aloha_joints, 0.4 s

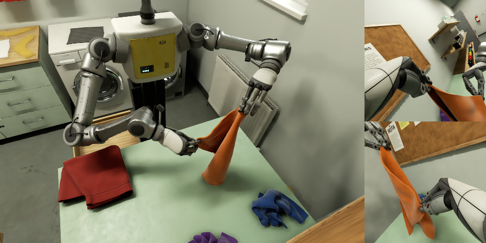R joints 35 35 -37 127 39 -55 79, 587 14 1094, -6 80 -59, 98 16 13, 0, tips 18 48 135, 26 56 136, 6 52 136, -11 51 132. L joints 58 68 -30 121 83 -45 16, 643 148 1290, 32 -44 -84, -51 67 -54, 0, tips 17 -43 135, 27 -55 136, 7 -54 136, -11 -51 132. Torso joints 779. Base. Camera 978 -244 1748, -59 29 -75, 39 92 5
[1.011, 1.189, -0.527, 2.119, 1.450, -0.782, 0.272, 0.00, 0.017, -0.043, 0.135, 0.027, -0.055, 0.136, 0.007, -0.054, 0.136, -0.011, -0.051, 0.132, 0.613, 0.618, -0.652, 2.212, 0.685, -0.956, 1.373, 0.00, 0.018, 0.048, 0.135, 0.026, 0.056, 0.136, 0.006, 0.052, 0.136, -0.011, 0.051, 0.132, 0.779, 0.000, 0.000, 0.000]

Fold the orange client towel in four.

[0.961, 1.220, -0.534, 2.227, 1.158, -0.849, 0.621, 0.00, 0.023, -0.085, 0.110, 0.018, -0.029, 0.122, 0.005, -0.040, 0.128, -0.011, -0.051, 0.132, 0.716, 0.740, -0.642, 2.276, 0.685, -1.065, 1.351, 0.00, 0.024, 0.091, 0.109, 0.019, 0.030, 0.123, 0.005, 0.038, 0.128, -0.011, 0.052, 0.132, 0.779, 0.000, 0.000, 0.000]
